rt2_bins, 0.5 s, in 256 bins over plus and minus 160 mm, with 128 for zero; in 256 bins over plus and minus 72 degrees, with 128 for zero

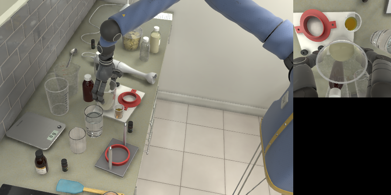R 878 -231 1011, 0 1 -100, 29 96 1, 88, tips 0 -57 176, 15 52 178, -15 53 178. Base. Camera 559 892 2022, 8 -75 -66, -98 -18 8

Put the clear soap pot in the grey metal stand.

0 121 142 187 128 128 135 133 128 128 128 128 128 128 128 128 128 128 128 128
